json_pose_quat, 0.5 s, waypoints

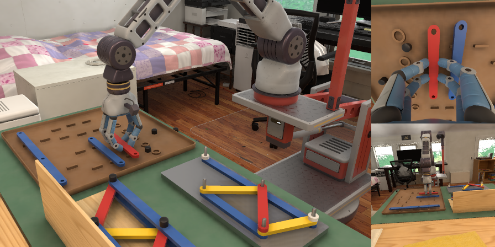R 945 -21 29, 0 0 -100, 100 -1 0, 15, tips 18 -14 146, 18 17 146, -18 16 146, -18 -15 145. Base. Camera 1381 802 508, -57 -71 -42, -78 62 1
{"arm": {"position": [0.945, -0.021, 0.029], "rotation": [0.001, 0.710, 0.704, 0.002], "gripper": 0.015, "thumb": [0.018, -0.014, 0.146], "index": [0.018, 0.017, 0.146], "middle": [-0.018, 0.016, 0.146], "ring": [-0.018, -0.015, 0.145]}, "base": [0.000, 0.000, 0.000]}

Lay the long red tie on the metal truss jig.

{"arm": {"position": [0.934, 0.013, 0.088], "rotation": [0.001, 0.761, 0.648, 0.002], "gripper": 0.000, "thumb": [0.018, -0.002, 0.141], "index": [0.018, -0.001, 0.140], "middle": [-0.018, 0.000, 0.140], "ring": [-0.018, 0.000, 0.139]}}
